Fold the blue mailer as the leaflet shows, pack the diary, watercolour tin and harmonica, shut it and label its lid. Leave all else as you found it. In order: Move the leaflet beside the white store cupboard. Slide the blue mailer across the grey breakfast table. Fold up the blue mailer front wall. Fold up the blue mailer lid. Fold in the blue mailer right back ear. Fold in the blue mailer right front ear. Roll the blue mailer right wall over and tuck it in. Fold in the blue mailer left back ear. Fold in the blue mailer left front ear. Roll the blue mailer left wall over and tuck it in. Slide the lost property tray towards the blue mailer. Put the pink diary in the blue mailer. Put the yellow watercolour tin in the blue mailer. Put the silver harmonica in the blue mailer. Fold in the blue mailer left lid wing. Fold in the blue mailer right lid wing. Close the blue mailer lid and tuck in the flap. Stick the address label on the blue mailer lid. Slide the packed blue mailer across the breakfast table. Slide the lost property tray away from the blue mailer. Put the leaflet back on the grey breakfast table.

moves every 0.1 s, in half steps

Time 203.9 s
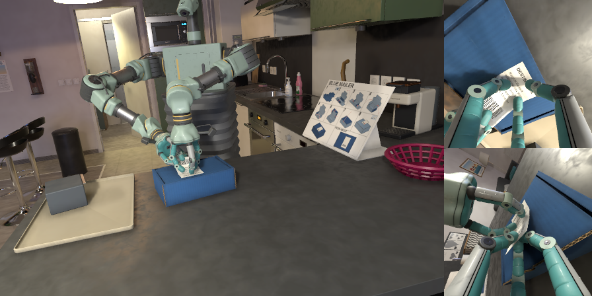C517 R454583505559533426487594532000t500492647i506505646m494504646e365521563 L462585489501600497541497409029t500523647i520489646m481489646e514505533

L503514504
L503512504500502498500i501499501
Li501498502
Lm498498502
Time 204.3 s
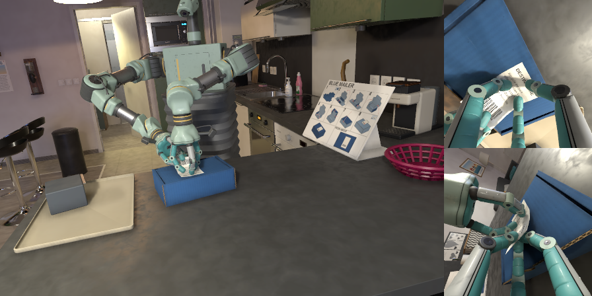C517 R454583505559533426487594532000t500492647i506505646m494504646e365521563 L462586489501600497540497408027t500523647i519490645m482490645e514505533

Lm497497502
Rt500508496i493495495m508494495 Li502497503
R500496500t500503499i498498499m503498499 Li503496503m497496503
Rt500499500i501500500m499500500 Lm497496503
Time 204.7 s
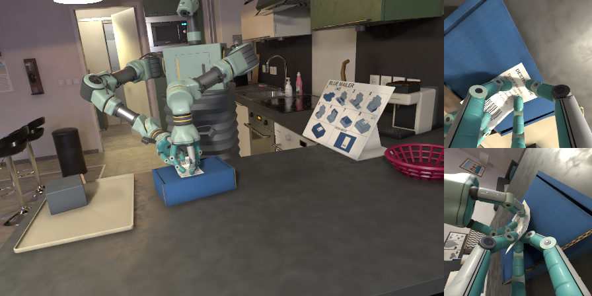C517 R454583505559533426487594532000t500492647i506505646m494505646e365521563 L462586488501600497540496408027t500523647i518490646m481490646e514505533

Rt500498500i502501500m498501500 Li504496503m496496503
Rt500497500i503501500m497501500 Li505496503
Rt500496499i504501499m496502499
Rt500494499i506501500m495502500 Li505496503m495496503
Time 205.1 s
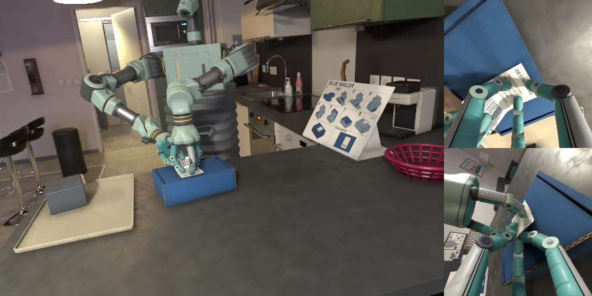C517 R454583505559533426487594532007t500488647i508508646m491506646e366521563 L462586488501600497540497408027t500523647i518489646m482490646e514505533

Rt500496499i506500500 Li506496503
R500498502t500498500i506500501 Lm495495502
Ri502499500 Li507496502m494495502
Ri500499500 Li507495502
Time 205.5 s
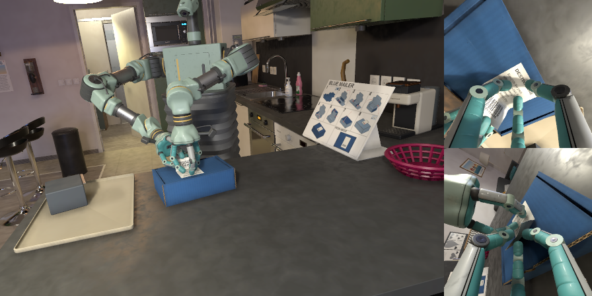C517 R454583505559533426487594532016t500484646i515508646m487508646e365521563 L462586488502600497540496408027t500523647i518489646m482489646e514505533

hold
Ri499500500 Li507495502m494495502
R502496502 Li507496503
R500496502
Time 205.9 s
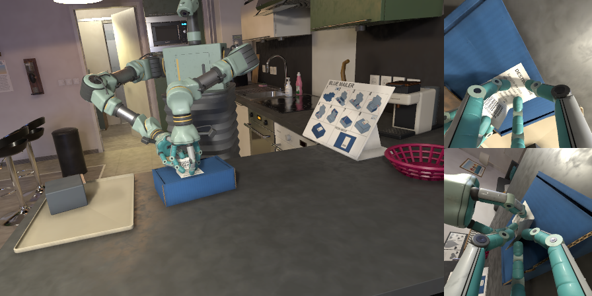C517 R454583505559533426487594532015t500484647i514508646m487508647e365521563 L462586488502600497540496408029t500523647i520488646m481488646e514505533

R497496507 Lm494496503
R491498514
R484496520
R478496521
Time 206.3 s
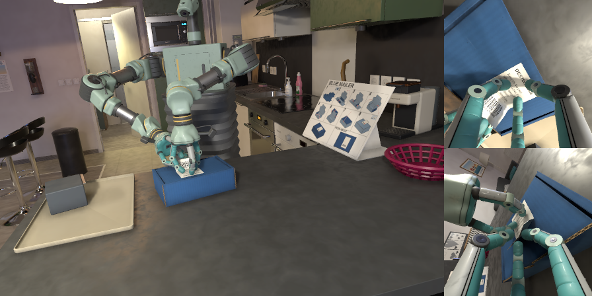C517 R452583506559533426487594532015t500484647i514508646m487508647e364520564 L462586488501600497540496408030t500523647i520488647m480488647e514505533

R469492519
R457490511
R441484502e443496539
R425478491e436494546 Lm494497503
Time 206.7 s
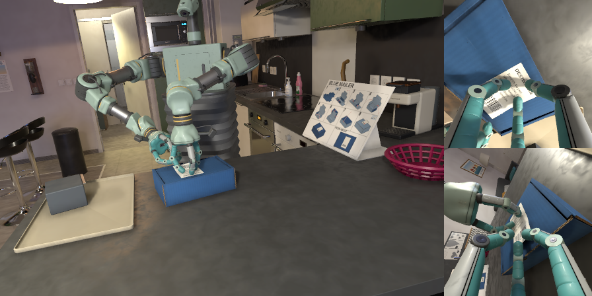C517 R445581508559533426487594532015t500484647i514508646m487508647e357519568 L462586488501600497540496408030t500523647i520488647m480488647e514505533

R412474481
R407472474
R403470465 L501500506m494497502
R400466460 L501492506500494500500
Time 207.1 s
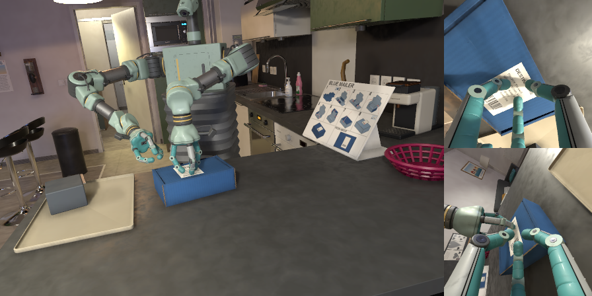C517 R429577504559533426487594532015t500484647i514508646m487508647e345517578 L462586489502600497540496408030t500523647i520488647m480489647e514505533

R399466456 L499488513500474500500
R406468460 L495490517500452502500i503498501m497498501
R435478475 L493490524498438502500i499501499m503501499
R469488490 L493494524498434502500i496503498m505502498
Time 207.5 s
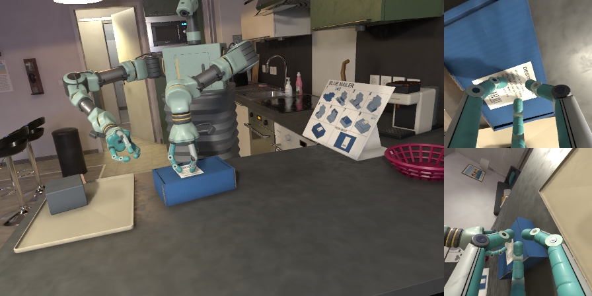C517 R412572497559533426487594532015t500484647i514508646m487508647e337518587 L461585491502600497560497420037t500523647i525486649m475486648e514502533

R496494501 L496500519498444502500i495503498m505503498e486486501
L499508513500460502500
L501514506500478500500
L501518506
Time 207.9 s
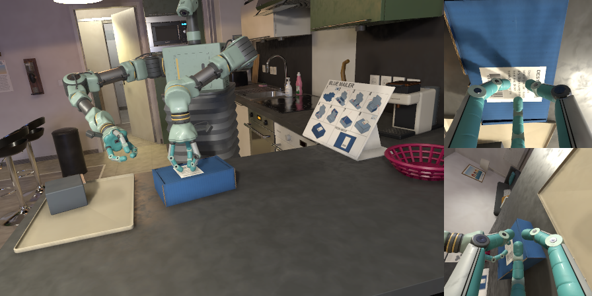C517 R411572496559533426487594532015t500484647i514508646m487508647e336518588 L460586493502600497580497440030t500523647i520488647m480489647e513499533

hold
L503512504
hold
L505510503
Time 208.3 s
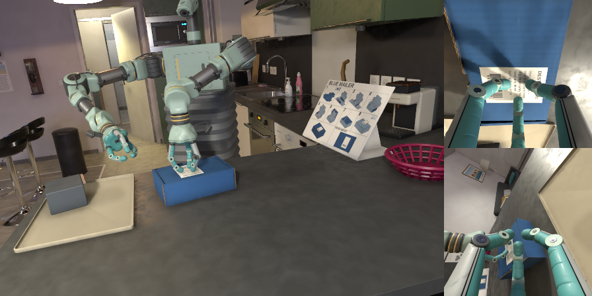C517 R411572497559533426487594531015t500484647i514508646m487508647e336519588 L460586493502600497581497441030t500523647i520489646m480489646e512500533

L505500503
L502490508m500499501
L492488528i499499501
L482488551
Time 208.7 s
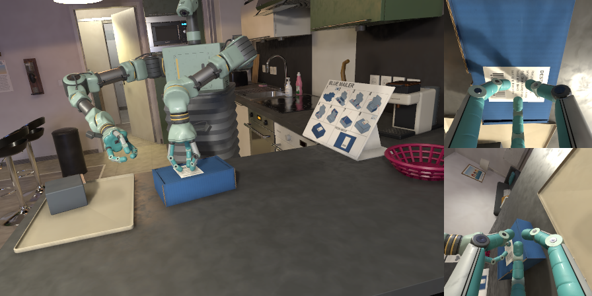C517 R411572496559533426487594532015t500484647i514508646m487508647e337519588 L459585495502600497581497441030t500523647i520488647m480488647e512499533

L481496555
L487504544
R503496504 L493514524i500501499m500501499
L498518511
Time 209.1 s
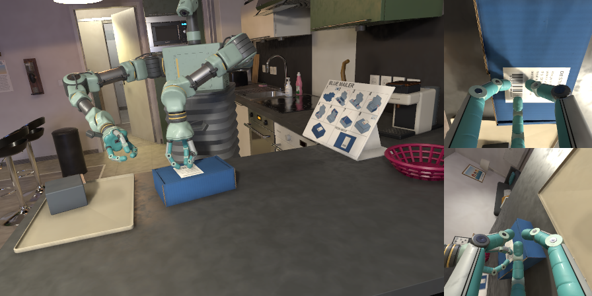C517 R411572497559533426487594531015t500484647i514508646m487508647e336518588 L456586502502600497581497441029t500523647i519489647m480489646e512497533

hold
hold
L504510501i500499501
L504508501m500500501
L502492502
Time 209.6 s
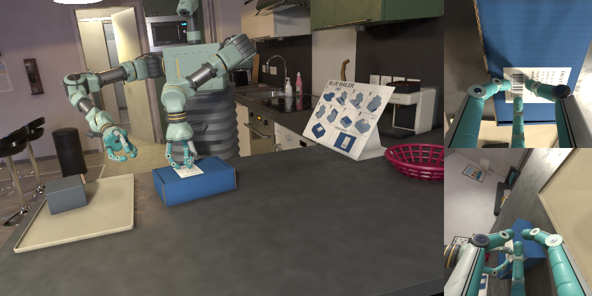C517 R411572497559533426487594532015t500484647i514508646m487508647e337519588 L456586502502600497581497441029t500523646i520489646m480489646e512497533

L503472504
L499436513e502452508
L494408522
L494422522
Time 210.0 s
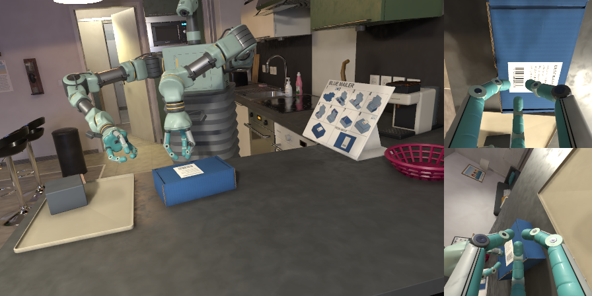C517 R411572496559533426487594532015t500484647i514508646m487508647e336519588 L455576504502600497581497441030t500523647i520488647m480489647e513490534

L499458515
hold
hold
hold
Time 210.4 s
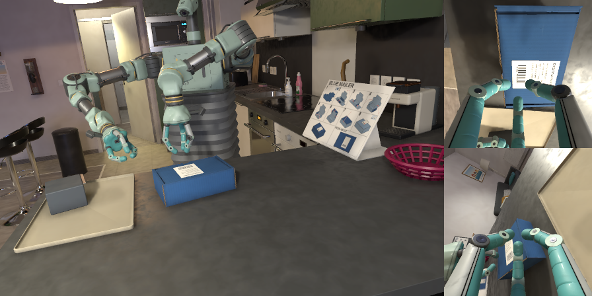C517 R411572496559533426487594532015t500484647i514508646m487508647e336519588 L455573505502600497581497441030t500523647i520488647m480489647e513486535

hold
hold
R505494505
R508494507 L503496505
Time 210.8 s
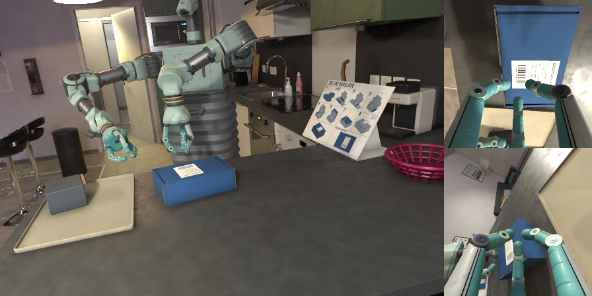C517 R411572496559533426487594532015t500484647i514508646m487508647e336519588 L455573505502600497581497441030t500523647i520488647m480489647e513486535

hold
hold
L504498501
hold
